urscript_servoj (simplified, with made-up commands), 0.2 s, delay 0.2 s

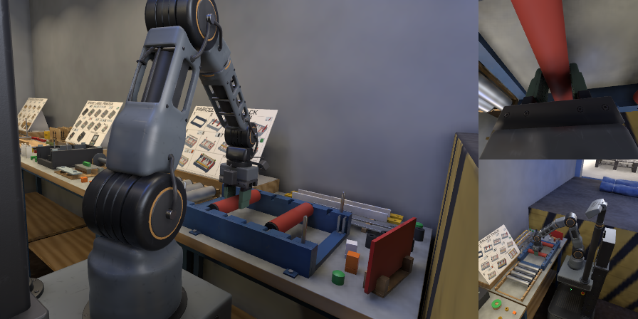R joints -11 13 120 0 47 13, 429 72 53, 0 0 -100, -3 -100 0, 39. Torso joints 434. Base. Camera -189 -356 299, 81 56 -17, 58 -81 6
servoj([-0.1922, 0.2287, 2.0951, 0.0023, 0.8197, 0.2199])
rq_move(150)
set_torso([0.434])
set_base([0.000, 0.000, 0.0000])

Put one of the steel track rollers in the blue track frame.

servoj([-0.1924, 0.2166, 2.0914, 0.0022, 0.8350, 0.2203])
rq_move(113)
set_base([0.000, 0.000, -0.0003])
